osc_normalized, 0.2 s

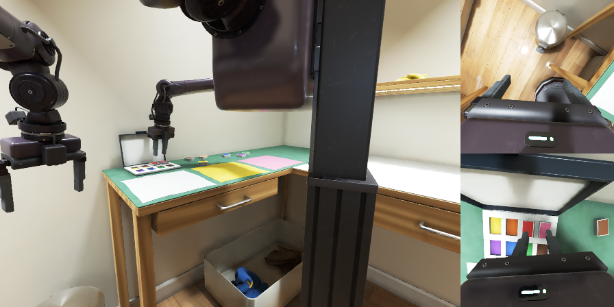R 619 -230 869, 24 -7 -97, -19 -98 3, 35. L 434 280 872, 18 0 -98, 0 -100 0, 110. Base. Camera -93 490 1031, 43 -89 -17, -90 -44 0

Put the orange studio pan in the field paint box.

[-0.056, -0.124, 0.004, -0.020, 0.018, 0.222, 0.36, 0.000, 0.000, 0.000, 0.000, 0.000, 0.000, -1.00, 0.000, 0.000, 0.000]
